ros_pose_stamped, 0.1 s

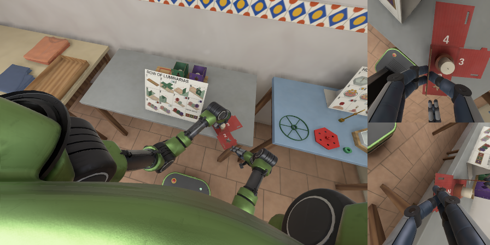R 404 -242 22, 42 57 -70, 42 57 71, 0, tips 0 19 139, 12 16 156, -12 21 158. L 522 -96 100, 0 0 -100, 64 -77 0, 0, tips 0 5 142, 12 -7 144, -12 -7 145. Base. Camera 92 16 908, 43 12 -90, 27 -96 0
right_pose: {position: {x: 0.4035, y: -0.2421, z: 0.0223}, orientation: {x: 0.288, y: 0.877, z: 0.367, w: 0.120}}
right_gripper: {position: 0.0000}
right_thumb: {thumb_x: 0.0000, thumb_y: 0.0194, thumb_z: 0.1394}
right_index: {index_x: 0.0115, index_y: 0.0162, index_z: 0.1562}
right_middle: {middle_x: -0.0115, middle_y: 0.0209, middle_z: 0.1576}
left_pose: {position: {x: 0.5217, y: -0.0955, z: 0.0996}, orientation: {x: -0.940, y: -0.340, z: -0.001, w: 0.000}}
left_gripper: {position: 0.0000}
left_thumb: {thumb_x: 0.0000, thumb_y: 0.0055, thumb_z: 0.1419}
left_index: {index_x: 0.0115, index_y: -0.0074, index_z: 0.1443}
left_middle: {middle_x: -0.0115, middle_y: -0.0074, middle_z: 0.1448}
base: {forward: 0.0000, left: 0.0000, turn_left: 0.000}

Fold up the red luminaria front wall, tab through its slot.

right_pose: {position: {x: 0.3885, y: -0.2491, z: -0.0023}, orientation: {x: 0.289, y: 0.877, z: 0.365, w: 0.119}}
right_thumb: {thumb_x: 0.0000, thumb_y: 0.0322, thumb_z: 0.1285}
right_index: {index_x: 0.0115, index_y: 0.0132, index_z: 0.1552}
right_middle: {middle_x: -0.0115, middle_y: 0.0179, middle_z: 0.1574}
left_pose: {position: {x: 0.5208, y: -0.0953, z: 0.0960}, orientation: {x: -0.940, y: -0.340, z: 0.000, w: 0.000}}
left_thumb: {thumb_x: 0.0000, thumb_y: -0.0135, thumb_z: 0.1310}
left_index: {index_x: 0.0115, index_y: 0.0096, index_z: 0.1356}
left_middle: {middle_x: -0.0115, middle_y: 0.0116, middle_z: 0.1348}
base: {forward: -0.0002, left: 0.0000, turn_left: 0.000}
